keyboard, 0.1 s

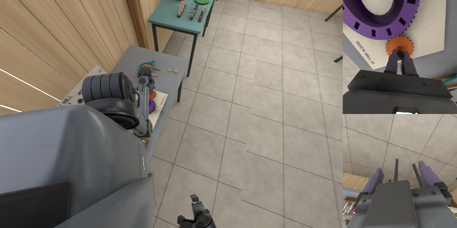R 126 735 -234, 0 100 0, 17 0 -98, 94. L -168 794 518, 0 100 0, -65 0 76, 17. Base. Head 80 68. Camera 857, 0 93 37, 100 0 0

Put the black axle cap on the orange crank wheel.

L> f2 x17
